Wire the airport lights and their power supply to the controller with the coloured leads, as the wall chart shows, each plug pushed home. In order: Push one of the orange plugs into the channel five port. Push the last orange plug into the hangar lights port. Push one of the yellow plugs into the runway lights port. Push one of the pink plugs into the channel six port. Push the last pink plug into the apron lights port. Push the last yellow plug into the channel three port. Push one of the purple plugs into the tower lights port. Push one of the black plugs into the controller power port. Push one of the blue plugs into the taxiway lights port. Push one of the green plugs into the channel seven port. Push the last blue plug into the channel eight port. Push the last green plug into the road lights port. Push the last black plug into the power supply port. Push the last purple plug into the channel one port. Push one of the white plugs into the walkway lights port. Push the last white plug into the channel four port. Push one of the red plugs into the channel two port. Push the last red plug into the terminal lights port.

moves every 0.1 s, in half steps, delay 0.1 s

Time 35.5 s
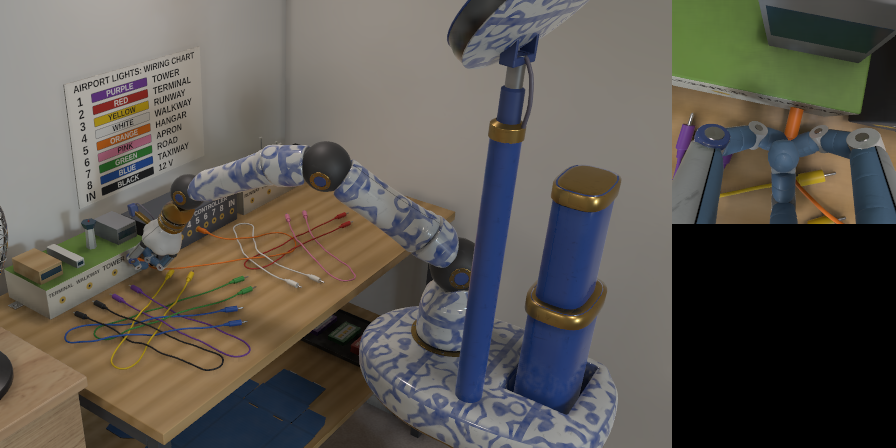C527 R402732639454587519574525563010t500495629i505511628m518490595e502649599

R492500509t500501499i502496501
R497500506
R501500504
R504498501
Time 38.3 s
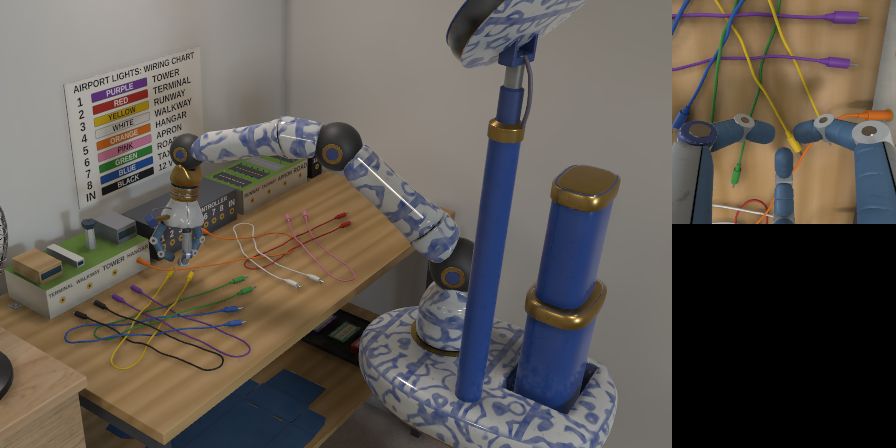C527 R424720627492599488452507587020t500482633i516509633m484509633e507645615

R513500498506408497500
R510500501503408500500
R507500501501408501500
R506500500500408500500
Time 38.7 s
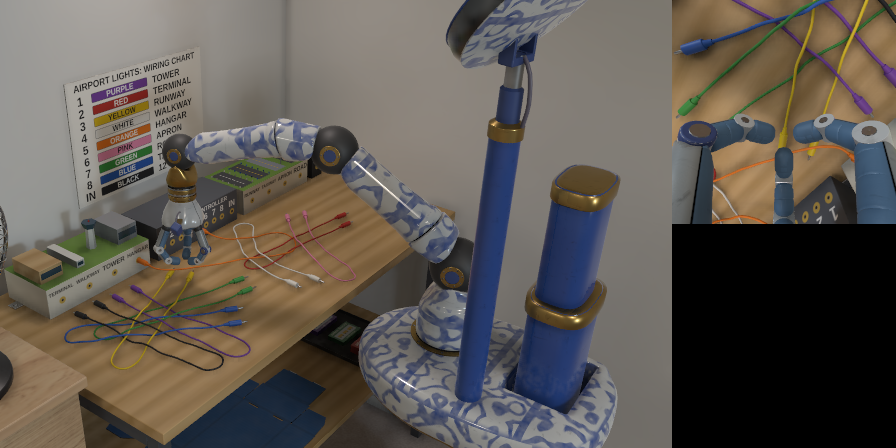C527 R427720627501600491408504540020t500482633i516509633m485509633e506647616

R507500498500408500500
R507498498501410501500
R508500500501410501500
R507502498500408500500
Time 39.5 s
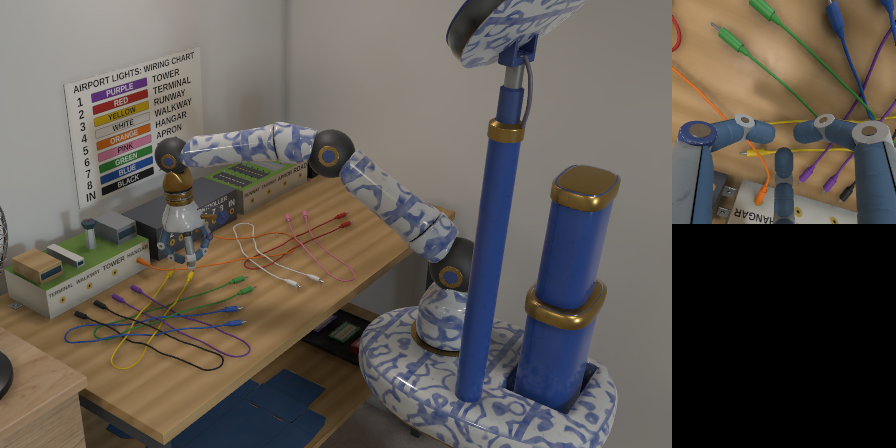C527 R430720626510600499440505420020t500482633i516509633m485509633e504651619

R489508503507410487500
R490508502510410487500
R492508503513410490500
R493508504513412493500
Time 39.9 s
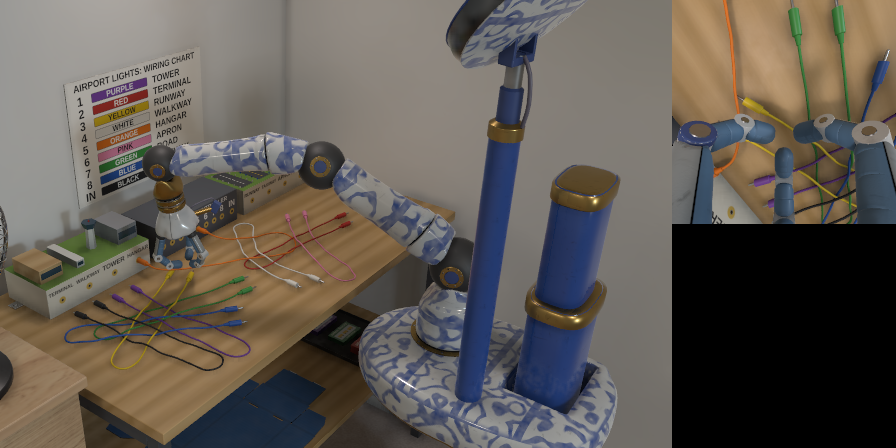C527 R428721627515598512501511401020t500482633i516509633m485509633e500656616

R493510504514414494500
R494516503511422497500
R497520503508432500500
R501526501504446501500
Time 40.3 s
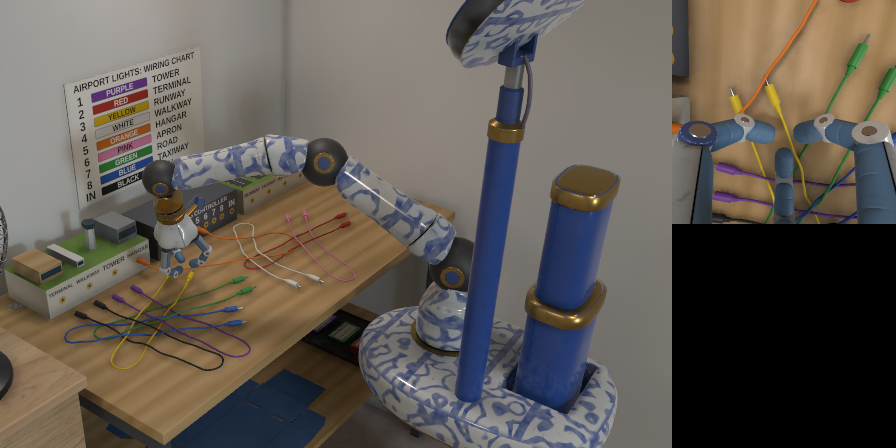C527 R426724629508596528559518421020t500482633i516509633m485509633e502652615

R501526499501458501500
R501518499501474501500
hold
hold
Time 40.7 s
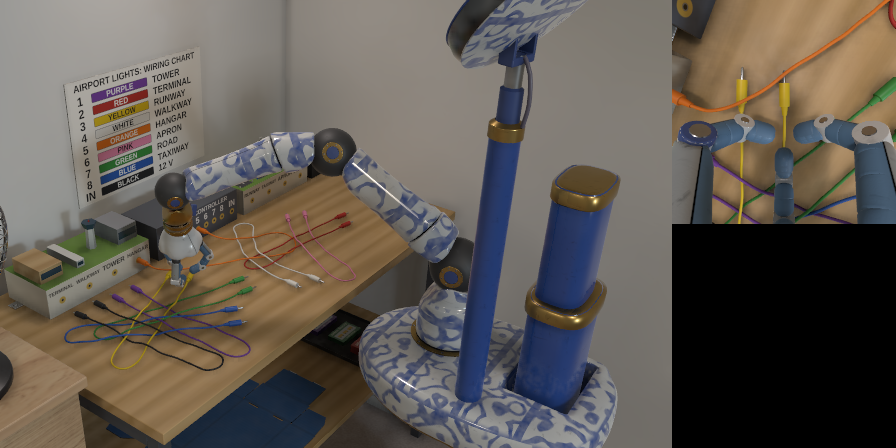C527 R426729629498595531580520444020t500482633i516509633m485509633e505648616

hold
Rm508496502
hold
Rm513493490
Rm513492489
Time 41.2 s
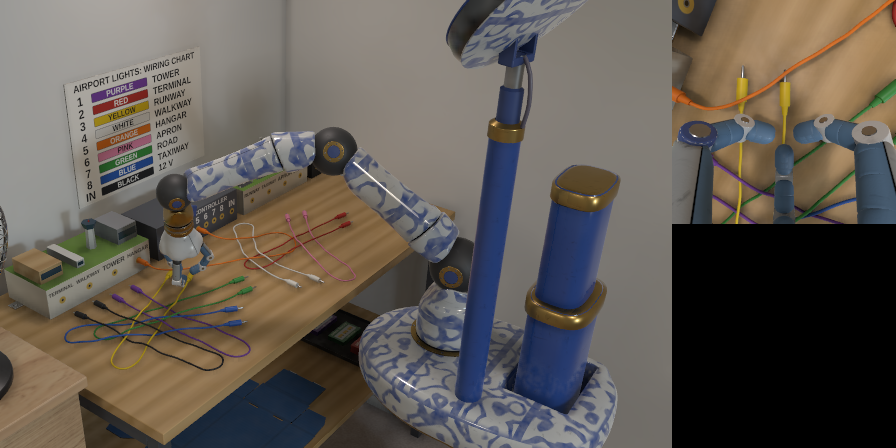C527 R426729629498595531581520444017t500482633i516509633m489507635e506648616

Rm512492489
Rm511493488
Rm510494487
Rm509495486
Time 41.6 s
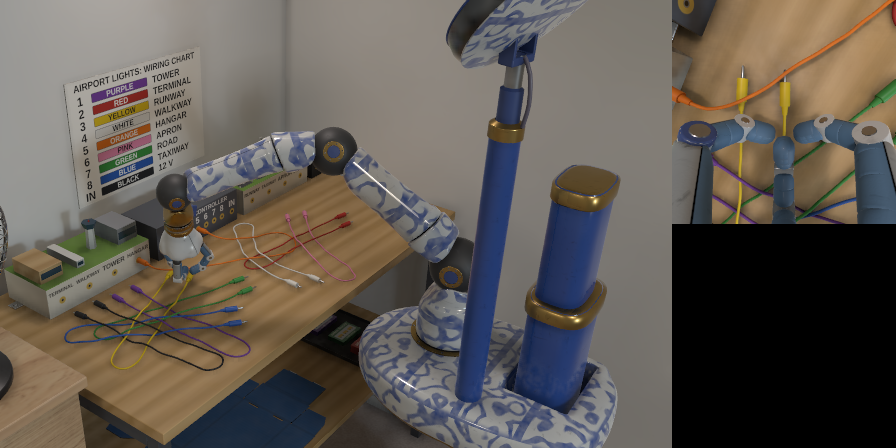C527 R426729629498595531580520444011t500482633i516509633m503498622e506648616

Rm508495486
Rm507496486
Rm506497486
Rm505498490
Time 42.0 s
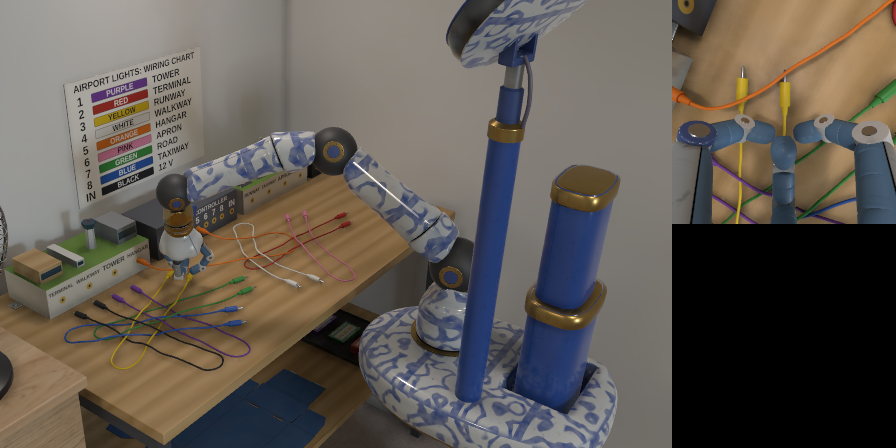C527 R426729629498595531580520444018t500482633i516509633m513492605e506648616

R500500503m502499496
R499508510m501499497
R497518517500502500500
R496524518
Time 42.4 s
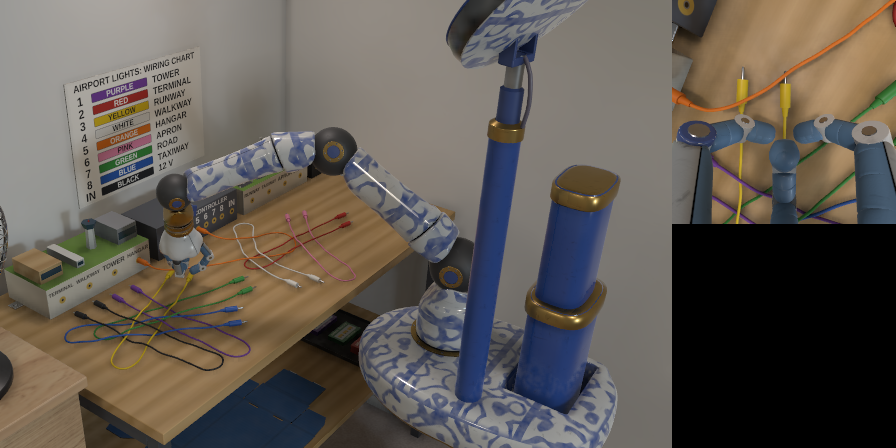C527 R426729629498595531580520444021t500482633i516509633m517490597e505648617

R499526516
R500524511
R500522506
hold
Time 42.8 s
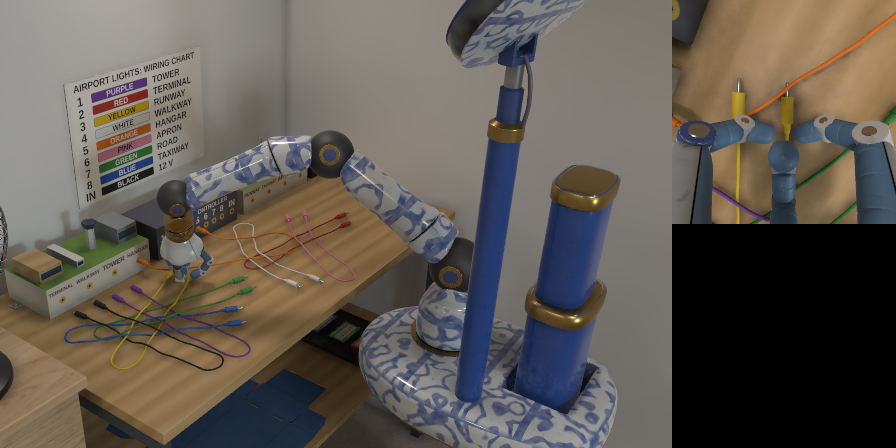C527 R425735633498595531580520444022t500482633i516509633m517490595e504651618

R500504500
hold
hold
hold
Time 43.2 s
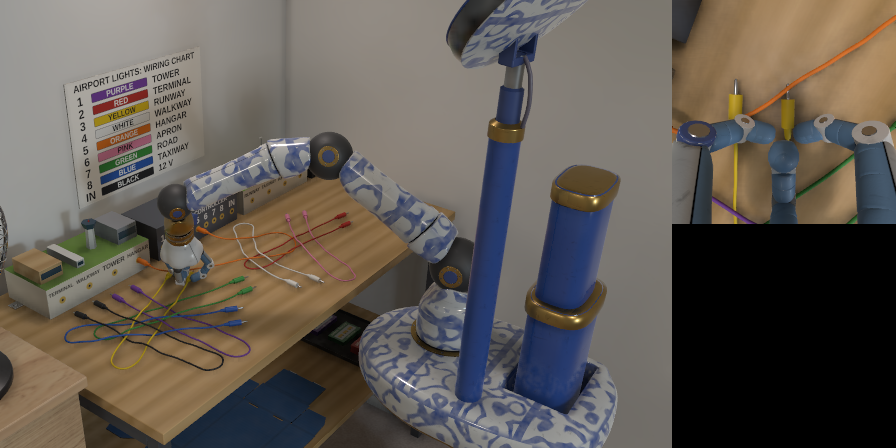C527 R425736633498595531580520444022t500482633i516509633m517490595e504651619

hold
R501500499
R501504499
R500504500
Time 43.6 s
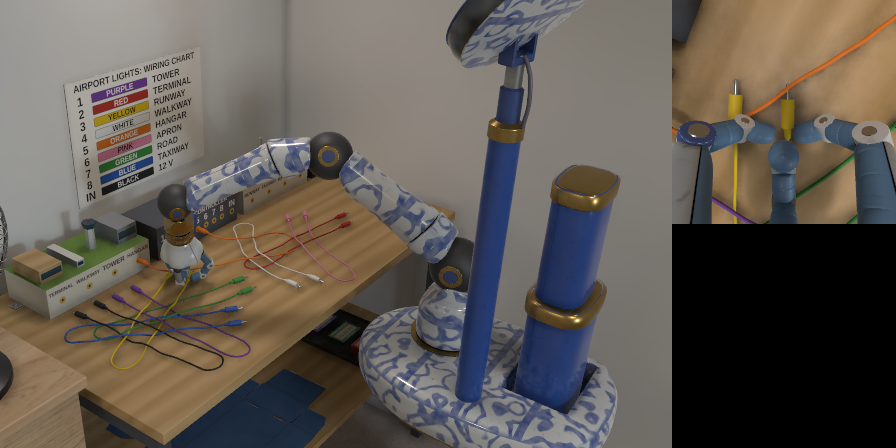C527 R425737633498595531580520444022t500482633i516509633m517490595e504651619

R500504500
R500502500
R500504500
hold
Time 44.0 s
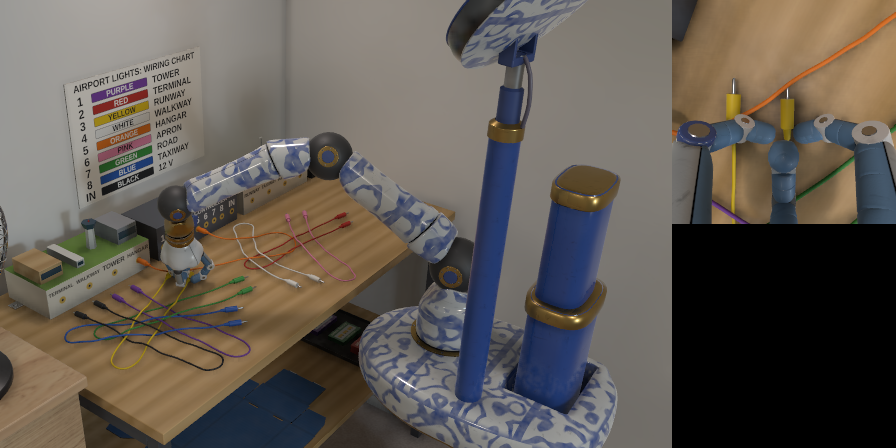C527 R425737633498595531580520444022t500482633i516509633m517490595e503651619

R500500500
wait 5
R500498500
hold
hold
hold
Rt500502502i498499501
Ri496498498
Rt500505499
Rt500506497i496498497
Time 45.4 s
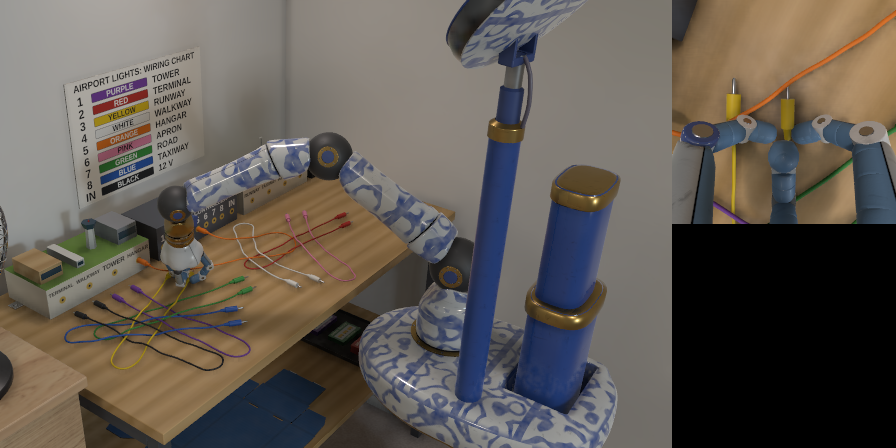C527 R425737633498595531580520444019t500484634i514508632m517490595e503652619

Rt500506497i497498498
Rt500506498i497498499
Rt500505498i497498499
Rt500506497
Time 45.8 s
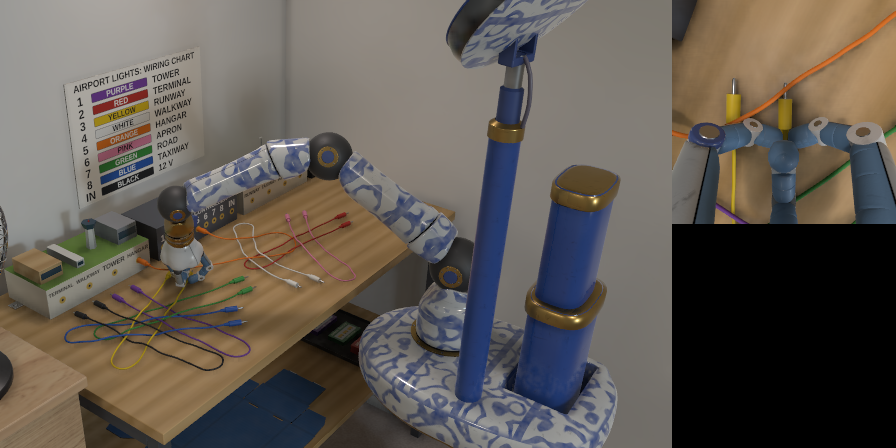C527 R425737633498595531580520444013t500490632i511507631m517490595e503652619

Rt500506497
Rt500506497
Rt500506497
hold
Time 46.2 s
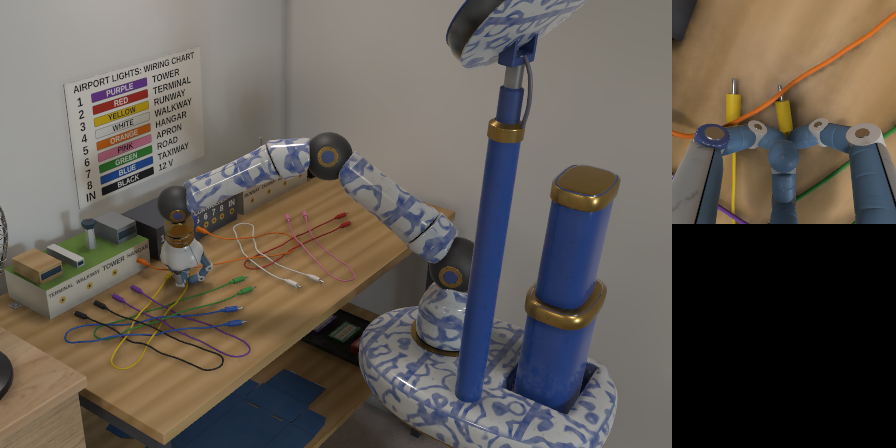C527 R425737633498595531580520444010t500494631i510508631m517490595e503652619

Rt500506496
hold
hold
hold
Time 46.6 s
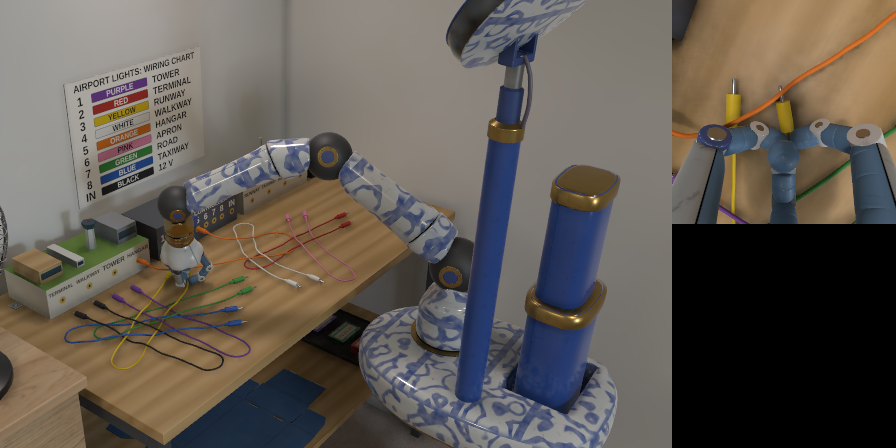C527 R425737633498595531580520444010t500495631i510509631m517490595e503652619

R500498497
R497496477
R497488458500504500500
R498468448500514500500
